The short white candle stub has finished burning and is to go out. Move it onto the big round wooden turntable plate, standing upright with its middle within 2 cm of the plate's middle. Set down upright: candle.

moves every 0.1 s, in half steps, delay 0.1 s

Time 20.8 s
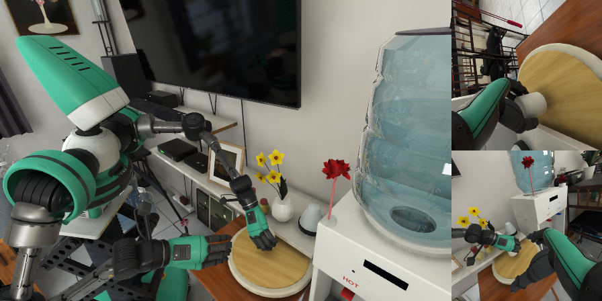C527 R480626365526562574597486478096t515488623i521606624m504606625r487607622l472604602e370640323 L527670402557581513513475596050t516487625i521420626m504425625r488430622l473428609e460587479

L502522496
L500512498
hold
hold
hold
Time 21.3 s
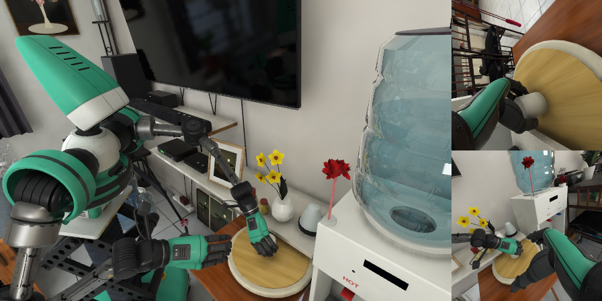C527 R480626365526562574597486478096t515488623i521606624m504606625r487607622l472604602e370640323 L528675401558580513513475596050t516487625i520421626m504425625r488430622l473428609e460591477

Lt500486499i500509499m500505499
Lt500499500i500499500m500500501
Lt500501500m500499500r500499500l500499500
Lt500501500i500498500m500498500r500498500l500498500
Lt500501500i500498500m500498499r500497500l500497500
Lt500501500i500497500m500497500r500496500l500496500
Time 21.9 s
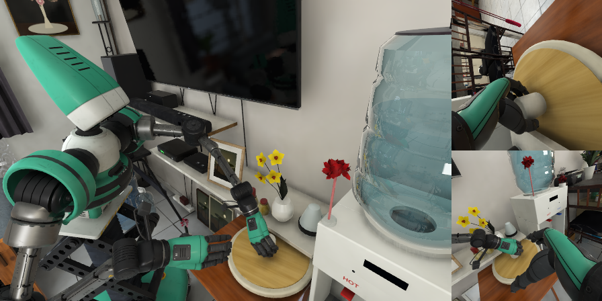C527 R480626365526562574597486478096t515488623i521606624m504606625r487607622l472604602e370640323 L528676401558581513513475596055t516491625i520418626m504423625r488429622l473427609e460591477

Lt500507500i500492500m500489500r500487500l500487500
Lt499511500i500488500m500484500r500481500l500482499
Lt499508500i500492500
Lr500490500
Ll500497499
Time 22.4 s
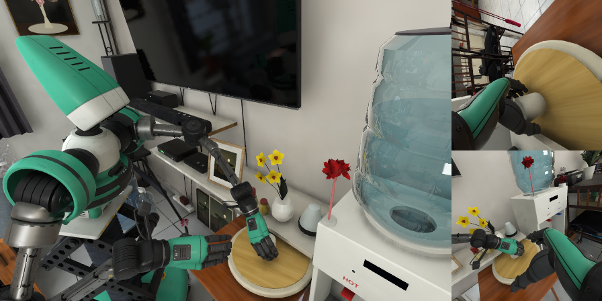C527 R480626365526562574597486478096t515488623i521606624m504606625r487607622l472604602e370640323 L528676401558581513513475596078t515500625i520407626m504407625r488409622l473407608e460591477

Lt500499500
L496492500
L488478502
L478456507e501470532
L468436511
L460418511
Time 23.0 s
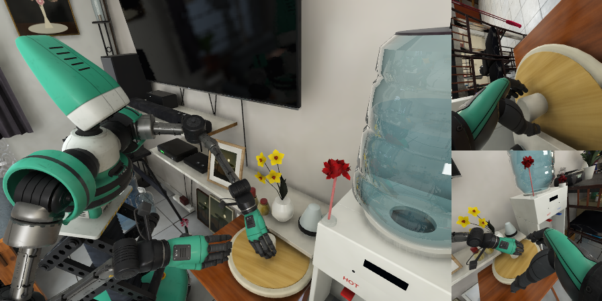C527 R480626365526562574597486478096t515488623i521606624m504606625r487607622l472604602e370640323 L525672402558581513513475596078t515500625i520407626m504406625r488406622l473405607e460588480

L454410512
L454412512
L458422511e489444536
L470444507
L484472505
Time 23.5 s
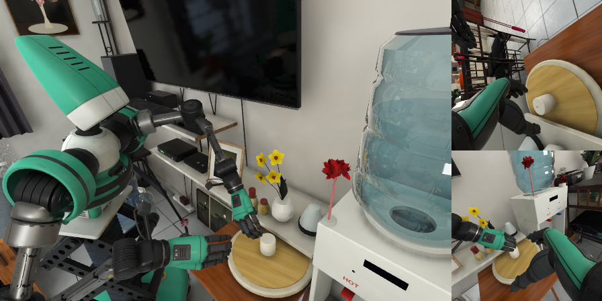C527 R480626365526562574597486478096t515488623i521606624m504606625r487607622l472604602e370640323 L515650404558581513513475596078t515500625i520407626m504406625r488406622l473405607e458573491

hold
hold
hold
hold
hold
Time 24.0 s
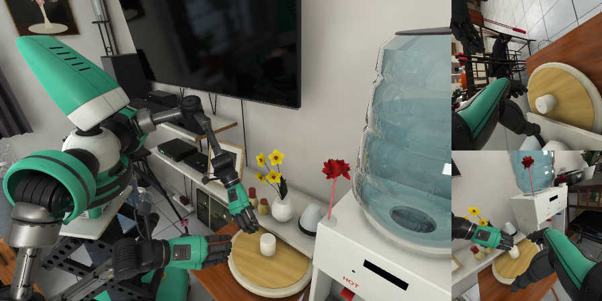C527 R480626365526562574597486478096t515488623i521606624m504606625r487607622l472604602e370640323 L513647405557581513513475596078t515500625i520407626m504406625r488406622l473405607e458571493

hold
hold
hold
hold
hold
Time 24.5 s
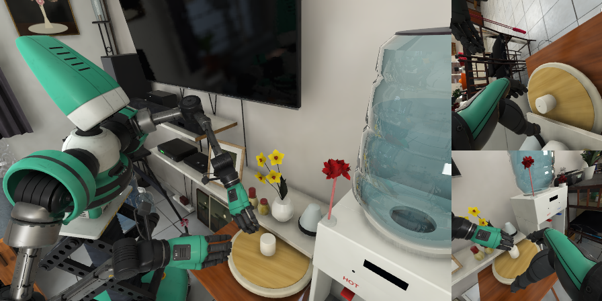C527 R480626365526562574597486478096t515488623i521606624m504606625r487607622l472604602e370640323 L513647405557581513513475596078t515500625i520407626m504406625r488406622l473405607e458571492

done
